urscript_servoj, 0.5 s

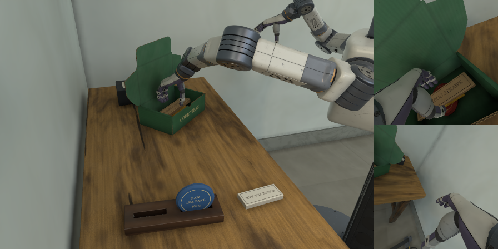R joints 67 56 -33 130 59 -103 52, 492 -250 241, 17 0 -99, 99 -1 17, 96, tips 15 -12 123, 21 106 124, 4 106 125, -13 107 122, -28 104 102. L joints -66 147 49 85 79 -42 61, 689 212 76, 0 -1 -100, -100 -1 0, 58, tips 15 -10 125, 21 -83 125, 4 -83 125, -13 -84 121, -27 -86 109. Torso joints 584. Base. Camera 42 1093 607, 47 -72 -51, -84 -55 0
servoj([1.1662, 0.9778, -0.5800, 2.2628, 1.0379, -1.8020, 0.9096]) # right
rq_move(0) # right
set_thumb([0.015, -0.012, 0.123]) # right
set_index([0.021, 0.106, 0.124]) # right
set_middle([0.004, 0.106, 0.125]) # right
set_ring([-0.013, 0.107, 0.122]) # right
set_little([-0.028, 0.104, 0.102]) # right
servoj([-1.1565, 2.5572, 0.8616, 1.4786, 1.3850, -0.7345, 1.0644]) # left
rq_move(100) # left
set_thumb([0.015, -0.010, 0.125]) # left
set_index([0.021, -0.083, 0.125]) # left
set_middle([0.004, -0.083, 0.125]) # left
set_ring([-0.013, -0.084, 0.121]) # left
set_little([-0.027, -0.086, 0.109]) # left
set_torso([0.584])
set_base([0.000, 0.000, 0.0000])

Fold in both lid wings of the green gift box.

servoj([1.1589, 0.9833, -0.5832, 2.2671, 1.0352, -1.7937, 0.9122]) # right
servoj([-1.1586, 2.5602, 0.8555, 1.4776, 1.3830, -0.7285, 1.0698]) # left
set_middle([0.004, -0.084, 0.125]) # left
set_torso([0.633])
